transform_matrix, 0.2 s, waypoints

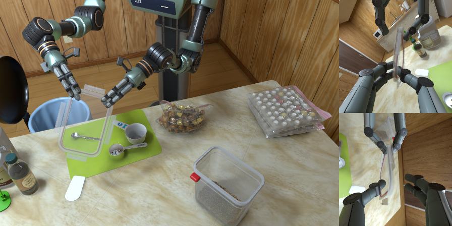R 747 68 385, 35 77 -53, 40 39 83, 40, tips 0 -30 145, 12 28 146, -12 28 146. L 700 150 347, 89 -35 -30, -46 -56 -69, 0, tips 0 7 145, 12 -8 146, -12 -6 147. Camera 1221 633 974, -63 -32 -71, -45 89 0
right matrix: -0.849 0.398 0.347 0.747 0.500 0.393 0.772 0.068 0.171 0.829 -0.532 0.385; gripper: 0.040; thumb: 0.000 -0.030 0.145; index: 0.012 0.028 0.146; middle: -0.012 0.028 0.146
left matrix: -0.068 -0.456 0.887 0.700 -0.752 -0.561 -0.346 0.150 0.656 -0.691 -0.305 0.347; gripper: 0.000; thumb: 0.000 0.007 0.145; index: 0.012 -0.008 0.146; middle: -0.012 -0.006 0.147

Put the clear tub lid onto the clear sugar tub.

right matrix: -0.849 0.397 0.348 0.746 0.500 0.392 0.772 0.067 0.170 0.830 -0.532 0.386; thumb: 0.000 -0.029 0.145
left matrix: -0.069 -0.455 0.888 0.699 -0.751 -0.561 -0.347 0.150 0.656 -0.691 -0.303 0.348; thumb: 0.000 -0.014 0.132; index: 0.012 0.009 0.138; middle: -0.012 0.013 0.138
